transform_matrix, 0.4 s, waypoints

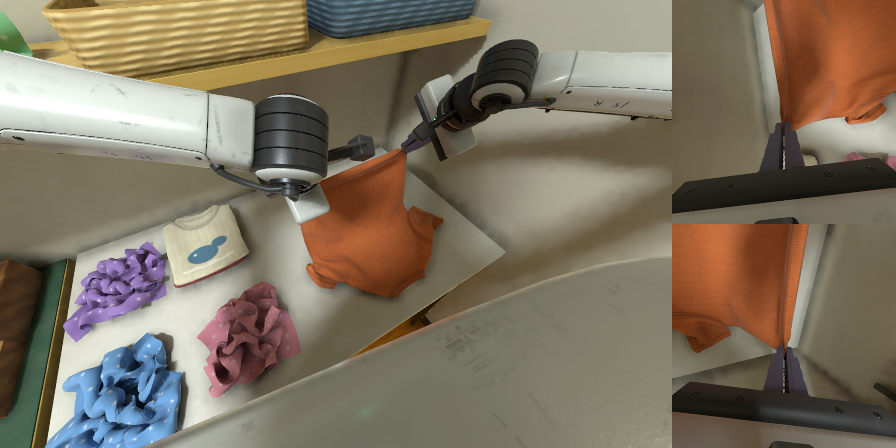R 531 -352 1001, 63 -9 -77, 77 16 61, 3. L 475 -61 1002, 63 -5 -78, -77 -15 -62, 4. Base. Head -20 52. Camera 141 -25 1311, 58 -21 -79, -34 -94 0
right matrix: -0.068 0.775 0.628 0.531 0.984 0.155 -0.085 -0.352 -0.164 0.613 -0.773 1.001; gripper: 0.003
left matrix: 0.088 -0.773 0.629 0.475 -0.987 -0.154 -0.051 -0.061 0.136 -0.616 -0.776 1.002; gripper: 0.004
base: 0.000 0.000 0.000
head: -0.347 0.909

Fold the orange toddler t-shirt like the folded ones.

right matrix: -0.025 0.781 0.624 0.517 0.986 0.121 -0.112 -0.374 -0.163 0.613 -0.773 1.001; gripper: 0.002
left matrix: 0.045 -0.778 0.627 0.472 -0.990 -0.120 -0.078 -0.079 0.136 -0.617 -0.775 1.002; gripper: 0.002
base: 0.000 0.000 0.018
